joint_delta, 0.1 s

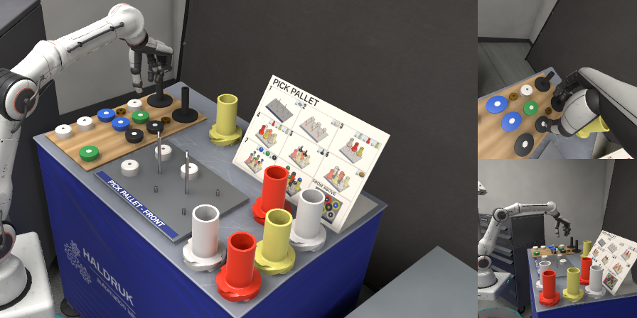R joints -36 19 71 -12 63 -26, 598 433 174, 0 -1 -100, 73 68 -1, 67, tips 21 22 177, 34 110 178, 9 110 178, -14 57 94, -30 55 85. Torso joints 302. Base. Camera 166 -1123 1053, 36 72 -59, 91 -41 6

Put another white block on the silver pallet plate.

R466548447502501505500t500500500i500500500m500500500r500500500l501500500
